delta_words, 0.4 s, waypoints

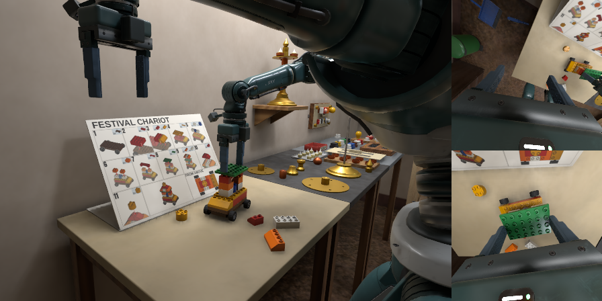R 24 206 775, -1 100 -1, 48 2 88, 88. L -181 1 481, -1 100 0, 48 0 88, 88. Base. Camera 346, 1 21 98, 100 -3 0

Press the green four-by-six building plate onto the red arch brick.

R tipaway 0 close 10 L up 1 tipaway 0 B500500500
